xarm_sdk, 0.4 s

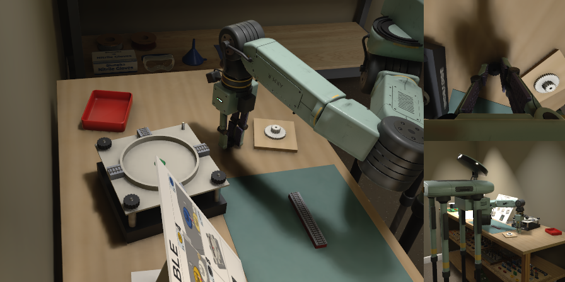R 581 -13 26, 0 0 -100, -90 -43 0, 24. Base. Camera 883 787 703, -24 -74 -63, -97 25 7
arm.set_servo_cartesian([581.3, -12.8, 25.7, -179.9, -0.1, -64.8])
arm.set_gripper_position(168)
base.move(0.0, 0.0, 0.0)

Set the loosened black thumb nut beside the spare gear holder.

arm.set_servo_cartesian([581.3, -12.8, 20.7, -179.9, -0.1, -64.8])
arm.set_gripper_position(0)
base.move(-0.1, 0.1, 0.0)
